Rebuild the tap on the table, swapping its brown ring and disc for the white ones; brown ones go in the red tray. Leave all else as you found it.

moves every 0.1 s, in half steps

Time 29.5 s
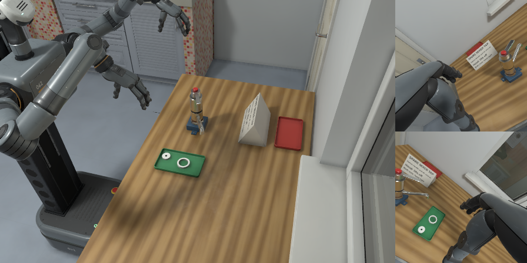C544 R442680483499600500596501472096t517487622i529606624m506607625r482607621e375662419 L473678596500600500404500528096t517513622i529394623m506393625r482393621e395687647

hold
hold
Lr501511501
Lr504542495
Lr505562468
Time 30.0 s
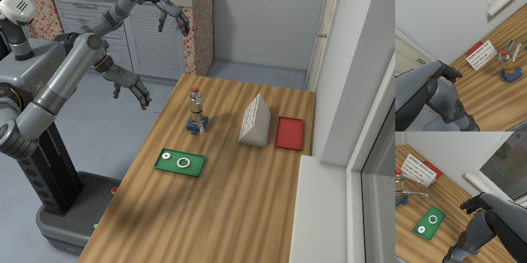C544 R442680483499600500596501472096t517487622i529606624m506607625r482607621e375662419 L473678596500600500404500528096t517513622i529394623m506393625r484411622e395687647

Lr503550450
Lr501522458
hold
Lr500501493
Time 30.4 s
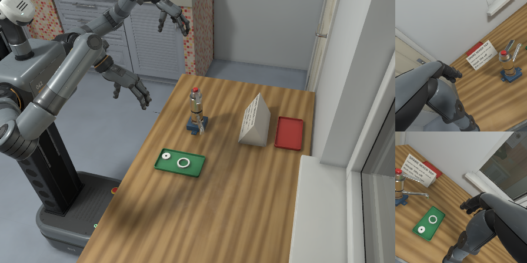C544 R442680483499600500596501472096t517487622i529606624m506607625r482607621e375662419 L473678596500600500404500528096t517513622i529394623m506393625r487461571e395687647

Lr500499495
hold
Rr501490501
Rr504458495
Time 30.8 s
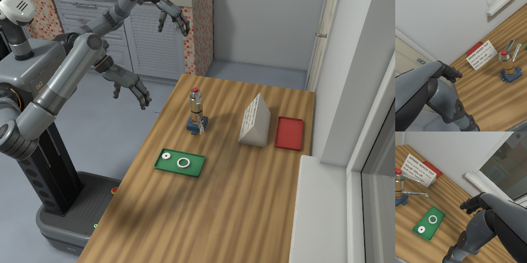C544 R442680483499600500596501472096t517487622i529606624m506607625r483599622e375662419 L473678596500600500404500528096t517513622i529394623m506393625r487460567e395687647

Rr505437468
Rr503450449
Rr501479455
hold
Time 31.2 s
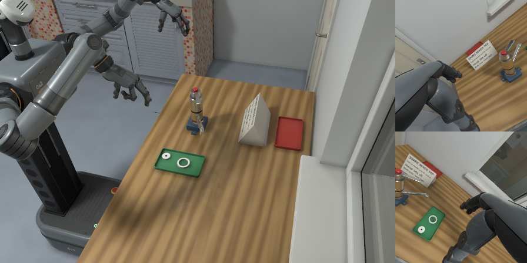C544 R442680483499600500596501472096t517487622i529606624m506607625r487540571e375662419 L473678596500600500404500528096t517513622i529394623m506393625r487460567e395687647

Rr500500493
Rr500500498
B505500502
B518500505
